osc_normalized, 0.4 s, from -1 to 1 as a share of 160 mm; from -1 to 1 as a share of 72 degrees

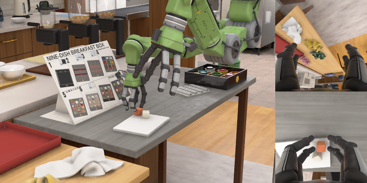R 508 56 47, 0 0 -100, -22 -98 0, 35, tips 18 -26 146, 18 25 146, -18 26 146, -18 -25 146. L 255 634 322, 27 26 -93, -69 72 0, 126, tips 18 74 147, 18 -74 147, -18 -74 147, -18 74 147. Base. Camera -78 1765 642, 30 -91 -28, -95 -32 0

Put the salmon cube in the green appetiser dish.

[0.000, 0.003, -0.016, -0.002, 0.003, 0.000, 0.36, 0.000, -0.017, 0.003, 0.000, 0.023, 0.005, 0.000, 0.015, 0.007, 0.000, -0.025, 0.005, 0.000, 0.000, 0.000, 0.000, 0.000, 0.000, -1.00, 0.000, 0.000, 0.000, 0.000, 0.000, 0.000, 0.000, 0.000, 0.000, 0.000, 0.000, 0.000, 0.000, 0.000, 0.000]
